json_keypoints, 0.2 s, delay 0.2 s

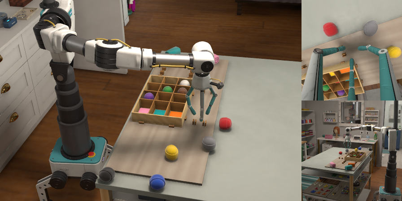R 693 -343 107, 0 1 -100, -84 -54 0, 48, tips 0 -31 199, 26 15 199, -26 15 199. Base. Camera 668 -1788 1158, -11 82 -56, 99 10 -4
{"arm": {"points": [692.6, -343.7, 227.2, 721.2, -324.5, 107.3, 664.1, -361.3, 107.1], "thumb": [0.0, -30.8, 199.2], "index": [26.1, 15.2, 198.8], "middle": [-26.0, 15.1, 199.2]}, "base": [0.0, 0.0, 0.000]}

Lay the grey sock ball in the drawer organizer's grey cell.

{"arm": {"points": [725.2, -438.2, 215.5, 748.2, -412.6, 95.7, 703.2, -463.6, 95.4], "thumb": [0.0, -30.9, 199.2], "index": [26.2, 15.4, 198.8], "middle": [-26.4, 15.2, 199.2]}, "base": [0.0, -0.1, 0.000]}
